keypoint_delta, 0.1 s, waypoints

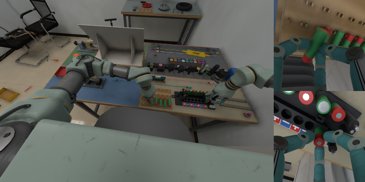R 483 540 264, 0 100 0, 99 0 -14, 19, tips 0 -17 146, 14 8 147, -16 9 146. L 89 558 282, 26 97 1, 71 -20 68, 10, tips 0 9 145, 21 -12 146, -6 -1 145. Base. Camera 614, 0 86 51, 100 0 0

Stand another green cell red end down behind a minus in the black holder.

R484441508459492506485504502t500494501i507504500m494503500 L532452496552472490560480526t500491495i484510492m514506491 B500500500
